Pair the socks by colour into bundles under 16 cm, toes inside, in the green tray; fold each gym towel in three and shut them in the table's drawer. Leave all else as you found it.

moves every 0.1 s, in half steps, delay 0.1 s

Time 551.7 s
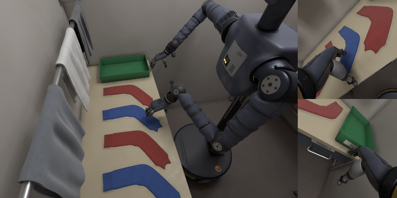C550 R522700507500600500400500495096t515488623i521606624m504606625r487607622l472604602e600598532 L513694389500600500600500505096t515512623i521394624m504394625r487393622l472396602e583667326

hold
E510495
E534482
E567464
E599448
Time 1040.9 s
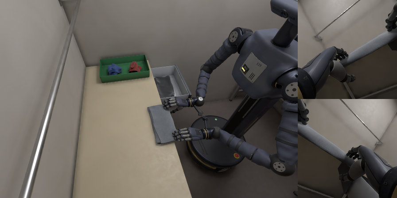C550 R534712406418556486445417489073t515503625i521590625m504591626r488591621l472592608e614693491 L544711357418557494556582511072t515496624i521409625m504409626r488408622l472407608e647676304

R494498499499500506500t500504500i500494500m500495500r500495500l501493501 L494498499499500506500t500495500i500504500m500505500r500505500l500505501
R494498499499500506500t500504500m500495500r500495500l500495500 L496498499499500506500t500495500i500504500m500505500r500505500l500505500
R496498499499500506500t500504500i500496500m499495500r500495500l500495500 L496496499499500506500t500495500i500505500m500505500r500505500
R496498499499500506500t500504500i500495500m499495500r500495500 L494496499499500506500t500495500i500505500m500505500r500505500l500504500
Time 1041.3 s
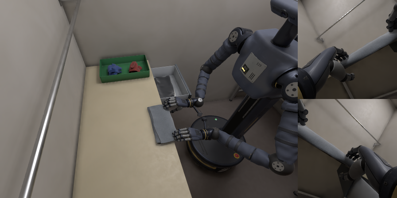C550 R533711406416552485449415490063t515508625i521585625m504585626r488584621l473582609e614693490 L543711356415553494552585510061t515490624i521414626m504414626r488415622l472416609e646677305

R494496499499500506500t500504500i500495500m500495500r500495500l500496500 L494498499499500508500t500496500i500505500m500505500r500505500l500504500e490500500
R494496499499500506500t500504500i500495500m500494500r500495500l500496500 L496498499499500506500t500496500i500505500m500505500r500505500l500504500e492500500
R496498499499500506500t500504500i500495500m500494500r500495500l500496500 L496496499499500506500t500496500i500505500m500506500r500505500l500504500e495500503
R496498499499500506500t500504500i500495500m500494500r500495500l500496500 L496496499499500506500i500505500m500506500r500505500l500504500
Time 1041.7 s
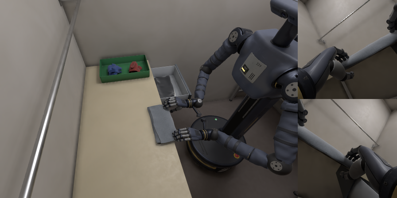C550 R532710405413548485453412491052t515512625i521580625m504580626r488578621l473577609e613693490 L542710356413548493548587509050t515485624i521420626m504420626r488420622l472421609e645677306

R496498499499500506500t500504500i500495500m500494499r500495500l500496500 L496498499499500506500t500496500i500505500m500506500r500505500l500504500
R496498499499500506500t500505500i500495500m500494499r500495500l500496500 L496498499499500506500i500505500m500506499r500505500l500504500
R496498499499500506500t500505500i500495500m500494500r500495500l500495500 L496496499499500506500t500496500i500505500m500506499r500505500l500505500
R496496499499500506500t500505500i500495500m500495500r500495500l500495500 L496496499499500506500t500496500i500506500m500506500r500505500l500505500
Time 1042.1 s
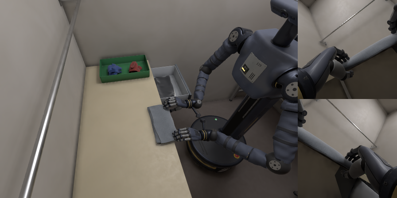C550 R531709405411543485458410491041t515518625i521574626m504574625r488572622l473572609e612693489 L541709356410544493543590508040t515481624i521425626m504426625r488427622l472426609e644678306

R496496499499500506500t500505500i500494500m500494500r500495500l500495500 L496498499499500508500t500496500i500506500m500505500r500505500l500505500
R496498499499500506500t500505500i500494500m500494500r500495500l500495500 L496498499499500506500t500496500i500506500m500505500r500506500l500505500
R496496499t500505500i500494500m500494500r500495500l500495500 L496496499t500496500i500506500m500506500r500506500l500505500
R496496499t500505500i500493500m500493500r500495500l500495500 L496496499t500496500i500507500m500506500r500506500l500506500
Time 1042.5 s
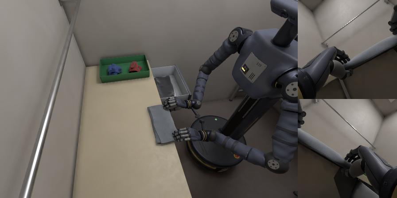C550 R530708405409539484462408492030t515524625i521568626m504568626r488567622l472565609e611693488 L540708356409540492539592508029t515476624i521432626m504432626r488433622l472433609e643678307

R496496501t500505500i500493500m500493499r500495500l500495500 L498496500t500496500i500507500m500506500r500506500l501506500
R496496501t500506500i500493500m500493499r500494500l500494500 L498496500t500495500i500507499m500506499r500506499l501506500
R496496499t500506500i500492499m500493499r500494500l500494500 L496496499t500495500i500508499m500507499r500506499l500506500
R498496500t500506500i500491499m500493499r500494500l500494500 L496494499t500495500i500507499m500506499r500506500l500506500
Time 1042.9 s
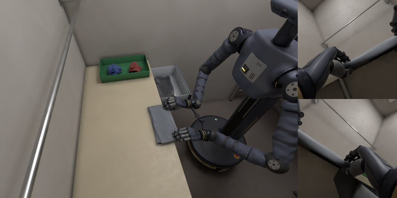C550 R529707405409539484462408492017t515530625i521562626m504562626r487561622l472558609e611693488 L540706356409540492539592507017t515471624i521439626m504438626r488440622l473440609e643678307

R498496500500500500500t500506500i500492499m500493499r500494499l500494500 L496496499t500495500i500506500m500506500r500505500l500506500
R498496500t500506499i500492499m500493499r500493499l501494500 L496496499t500495500i500507500m500506500r500506500l500506500
R496496499t500507499i500491499m500493499r500494499 L498496500t500494499i499507499m500506499r500506499l500506500
R496498499t500506499i499491498m500492499r500494500 L498496500t500493499i499509498m500507499r500506499
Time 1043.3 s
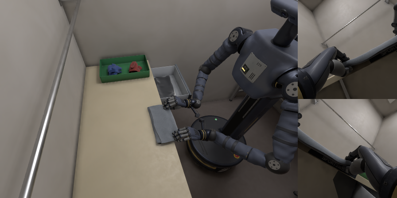C550 R529705405409539484462408492008t515534625i522557627m503557627r487554622l472551610e610692488 L539705356409540492539592507008t515467625i522444627m504444627r487446622l472448610e643677307

Rt500503499i499496498m501492498r500494500 Lt500497500i499505499m500507499r500506499
Rt500505498i499496498m501496498 Lm500507499r500505500
Rt501519494i499487496m501494496 L498502500t501488497i499509497m500505497
Rt503533487i498480492m501490494 Lt502473491i499516494m501508495
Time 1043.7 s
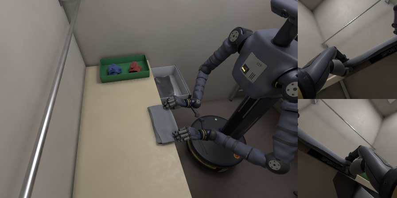C550 R529705405409539484462408492007t515532625i521555626m504554627r487549623l473549609e610692488 L539704356409540492539592507007t515469626i521446627m504447627r487451622l472451610e643677306

Rt505541480i497475489m501487493 Lt504461483i498523490m501512493
Rr502493497 Lt505459480i497524489m501513493
R500504500i496477489 Lr502506497
Li497523489
Ri497476489
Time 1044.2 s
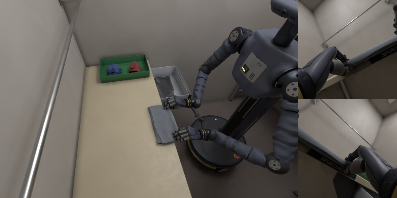C550 R529704405409538484462408492003t516536625i522553627m505553626r487548622l473549609e610692488 L539704356409540492539592507003t515466625i522448626m505447627r488452622l472451610e643677306

R500504500 L498502500
R500500500 L500498500
R502494500501500496500e497498507 L502492500
R506484503 L504484501501500496500
R507476503501500494500 L506474501501500494500
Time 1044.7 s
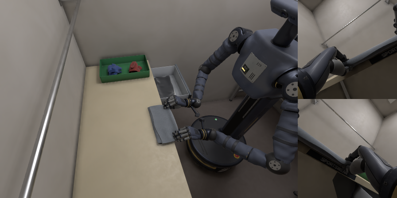C550 R529704405409539484461408492003t515536625i521554627m505553626r487547622l473549609e610692489 L539703356409540492539592508003t515465625i522448626m505447627r488453622l472451610e643677306

R509470504499500494500 L508468501501500494500
R509468504499500494500 L509468504501500496500
R509468504501500494500 L511468504503500494500
R511468506501500494500 L513468505503500494500
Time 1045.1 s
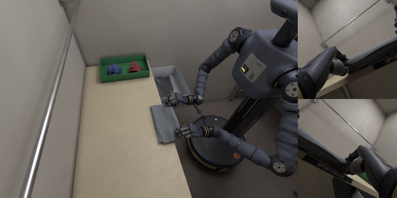C550 R531698406411544484457410491002t515536625i521554627m505553626r488545621l473549609e611692492 L541697356410544492543590508003t515465625i522448626m505447627r488455621l472451610e645675303

R515468507501500494500 L513470507501500494500
R515470507501502494500 L513470507501500494500
R515472509501502494500 L515470509501500494500e500486488
R514472511501500494500 L517472509501500494500
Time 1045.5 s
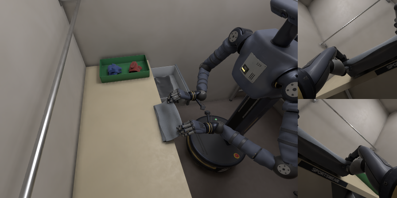C550 R534691407414548485453412491002t515536625i521554627m505553626r488545621l473549609e612692494 L544691358413548493548587510003t515465625i522448626m505447627r488455621l472451610e646673301

R516474513501500494500 L516474511501500494500
R517474516501500494500 L515476515501500494500
R517476516501500496500e501494518 L517476516501500494500
R517478517501500496500 L517476517501500496500
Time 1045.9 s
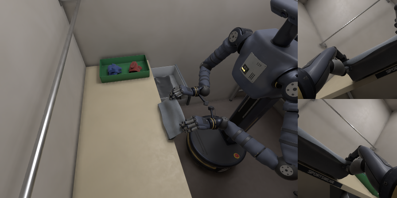C550 R538685410416552486449415490002t515536625i521554627m505553626r488545621l473549609e614691497 L547685360415553494552585510003t515465625i522448626m505447627r488455621l472451610e646671299

R517478517501500494500 L517478517501500496500
R517480517501500494500 L517480517501500494500m500513493
R517482516501500496500 L517482516
R514488513 L514488513501500496500
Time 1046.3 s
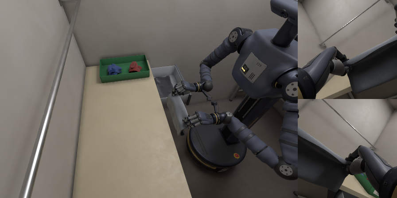C550 R542681413418556486445417489002t515536625i521554627m505553626r488545621l473549609e615690500 L551680364417556494555583511003t515465625i522448626m504447626r488455621l472451610e646671300

R509492508500502498500 L509494508
R503496505 L504496503
hold
R500500500 L500500500
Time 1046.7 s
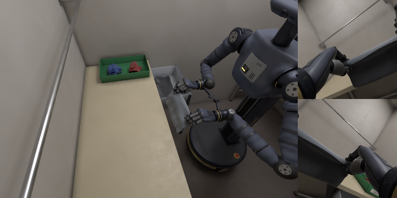C550 R544679415419557486444418489002t515536625i521554627m505553626r488545621l473549609e616690502 L553678366418557494557582511003t515465625i521448626m503447626r488455621l472451610e646672300

hold
hold
B500500498
B498500488
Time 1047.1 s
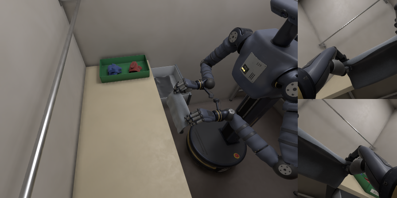C550 R544679415419557487444418489002t515536625i521554627m505553626r488545621l473549609e616690502 L553678366418557494557582511003t515465625i521448626m503447626r488455621l472451610e646672300

B494500473
R501500504 L502498502 B491500458
L501498504 B490501446
B488501437
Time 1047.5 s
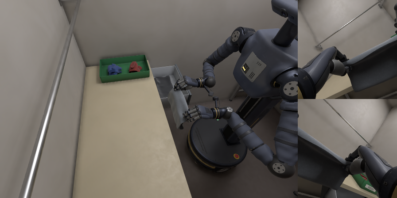C550 R546679425418557493443418493002t515536625i521554627m505553626r488545621l473549609e624690506 L552679375418557501557582507003t515465625i521448626m503447626r488455621l472451610e640672302

R500500502 L500500502 B487501432
B487501432
B487501434
B488501441
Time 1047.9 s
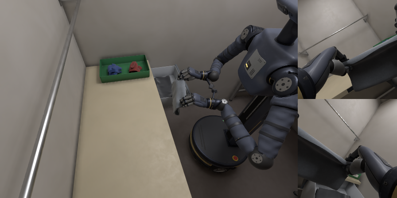C550 R555679450418557509443418505002t515536625i521554627m505553626r488545621l473549609e648690513 L551678400420557517558582495003t515465625i521448626m503447626r489456620l472451610e622672311

B490501451
B493500464
R498500498 B496500478
R497500497 L497500497
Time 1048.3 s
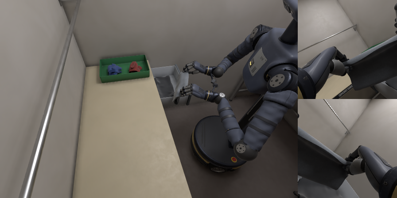C550 R566679467421557522445418514002t515536625i521554627m505553626r488545621l473549609e668690515 L554678419424557529556582486003t516465625i521448626m503448626r489456620l472451610e610672320

hold
hold
hold
L502500499
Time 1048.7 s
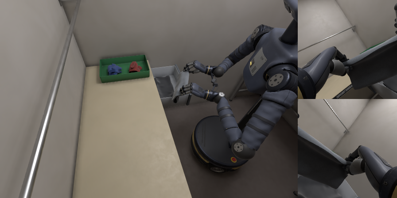C550 R567679468421557523445418514002t515536625i521554627m505553626r488545621l473549609e669690515 L554678420424558530556582486003t516465625i521448626m503448626r489456620l472451610e609672321

hold
hold
hold
R495500505 L499500504500498500500
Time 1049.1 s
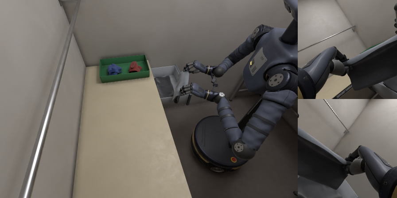C550 R567679468421557523445418514002t515536625i521554627m505553626r488545621l473549609e669690515 L554678420424557530556582486003t516465625i521448626m503448626r489456620l472451610e609672320

R490500511499498498500 L496500509
R480500520499494498500 L491500519499494498500
R472500528499490498500 L487500528499492496500
R466502536499488496500 L485502535499490496500
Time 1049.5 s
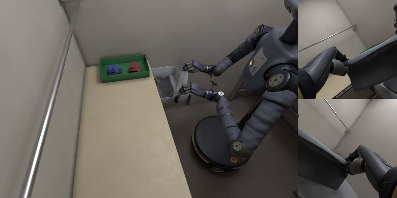C550 R564679471421558521444418513002t515536625i521554627m505553626r488545621l473549609e668688517 L553679422424558528557581487003t516465625i521448626m503448626r489456620l472451610e609674324

R461502539499488496500 L482500540501488496500
R459500540501488496500 L482502540501486496500
R461500540500486494500e483462546 L481502538499488496500
R461500540498486494500e485460545 L481500538499488496500
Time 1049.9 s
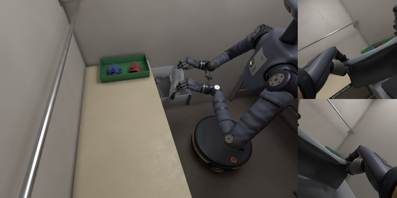C550 R556679479421560514440420508002t515536625i521554627m505553626r488545621l473549609e666682526 L549679430423561521561579492003t515465625i521448626m503448626r489456620l472451610e606681337

R459500540499488496500e485464537 L482500540501488496500
R459502540499488496500 L482502540501488496500
R459502540499486496500 L482502540499486496500e487508566
R461500540501486496500 L484502540499486496500
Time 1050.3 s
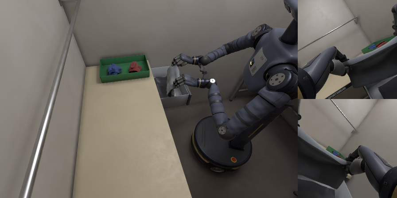C550 R547680487423563506437423502002t515536625i521554627m505553626r488544621l473549609e662674535 L545680439424563514563577498003t515465625i521448626m503448626r489456620l472451610e604685352

R461500540501488496500 L482500540501488496500
R459500540499488496500 L481502538501488496500
R459500540499486496500 L481502538501488496500
R459502540500486494500 L482500540499488496500t505460480
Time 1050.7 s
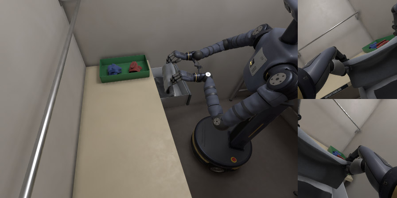C550 R538680496425566498434425496002t515536625i521554627m505552626r488544621l473549609e659668540 L541680447425566506566575505003t515465625i521448626m503448626r488456621l472451610e602686366

R461502540500488494500 L481500538499488496500
R464500535499488496500 L484502533501490496500
R470500529499490496500 L487502528501490496500
R479500522499494498500 L491500521499492498500
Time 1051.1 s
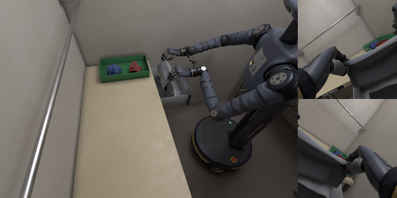C550 R529681504428569490432427489002t516536625i521554627m505552625r488544620l473549609e653661543 L537681455427568500568573511002t515465625i521448626m503448626r488455621l472451610e601684379

R487500514502496499500 L495498512499496498500
L497500505
R500498500
hold
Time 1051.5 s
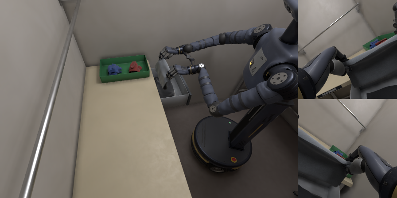C550 R525681508429569488432428487002t516536625i521554627m505552625r488544620l473549609e651658544 L535681459428569497568572513002t515465625i521448626m503448626r488455621l472451610e601683385

hold
hold
hold
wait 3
R498504499499500498500 L498502499e493496498
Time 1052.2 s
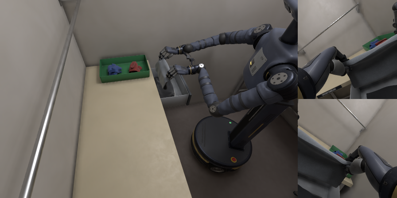C550 R525681508429569488432428487002t516536625i521554627m505552625r488544620l473549609e651658544 L535681459428569497568572513002t515465625i521448626m503448626r488455621l472451610e601683385

R494508500 L495506497
R489514499499500498500 L489514497501500498500
R484520496501500496500 L485522498501500496500
R482526494501500496500 L482526496501500496500
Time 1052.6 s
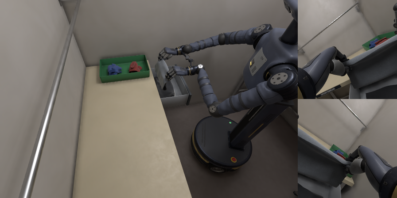C550 R524684507430570488431429487002t516536625i521554627m505552625r488544620l473549609e649658543 L533683458429570497569571513002t515465625i521448626m503448626r488455621l472451610e601683384

R482530496501500496500 L480530495501500496500
R482532496500500494500 L482534494500500494500
R484534496500500494500 L484534496500500494500
R487536497502500493500 L487534497502500493500
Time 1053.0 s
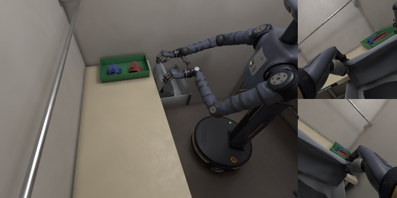C550 R520690506433573489428432486002t516536625i521554627m505552625r488544620l473549609e645660540 L529691457432573497572568514002t515465625i521448626m503448626r488455621l472451610e601683384

R489536499502500493500 L491534498502500493500
R491534498502500493500 L491536498502500493500
R493536498502500493500 L491536498500500494500e498498501
R493536498500500494500 L493536498500500494500
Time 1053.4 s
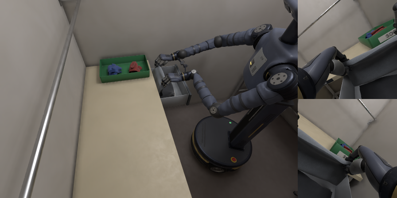C550 R518699506437577490425436485002t516536625i521554627m505552625r488544620l473549609e641661537 L527699457435576498575564515002t515466625i521448626m503448626r488455621l472451610e602684384

R493536498500500492500 L493536498502500491500
R496536499502500491500 L496536499502500491500
R498534501503500489500 L500534500502500491500
R508534500503500487500 L509532502503500487500
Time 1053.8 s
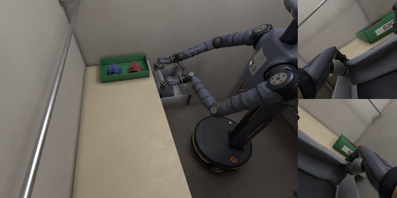C550 R517707506442581490421441484002t516536625i521554627m505552625r488544620l473549609e638661535 L526707457440580499579559515002t515466625i521448626m503448626r488455621l472451610e602684384

R518528504502500485500 L518528504504500484500
R526524505504500484500 L526526503504500484500
R528520505504500484500 L528522505502500485500i497523489
R528520505504500482500 L528520505502500483500
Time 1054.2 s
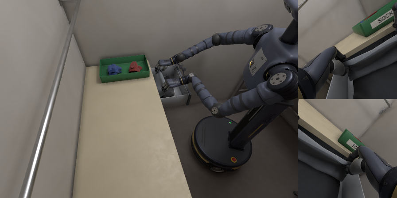C550 R521714506451587492415450483002t516536625i521554627m505552625r488544620l473549609e636656537 L531714458449586501585550517002t515466625i521449626m503448626r488456621l472451610e605686385

R528518505504500482500 L530518504504500482500
R531520506504500482500e488456516 L531518506504500482500e506504500
R530520504504500482500e487454512 L531518506502500483500e495498497
R526520505504500482500e481456507 L526520505504500482500e491496496
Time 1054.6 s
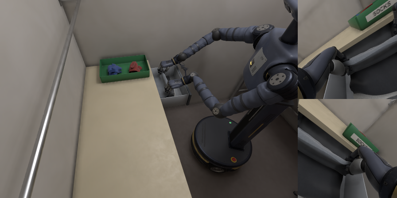C550 R528719508462592495409462482002t516536625i521553627m505552625r488544620l473549609e634648541 L538719459461592503591538518002t515466625i522449626m503448626r488456621l472451610e607687385

R526524505503500481500 L524524504503500481500e497500497
R524526504503500479500 L524526504503500481500e504502501
R521524503503500479500 L524524504503500481500
R519522501503500481500 L519522503503500481500
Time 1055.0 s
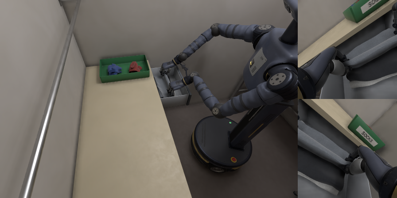C550 R534724509476597497405476482002t516536625i521553626m505552625r488544620l473549609e629639542 L544724460474597506595524518002t515466625i522449626m503448626r488456621l472451610e607687385

R515520502504500482500 L515520502504500482500e496498499
R511514501503500489500 L511514501503500487500e488494495
R507508502502500493500 L504508499502500493500e488494495
L502504499e493496496
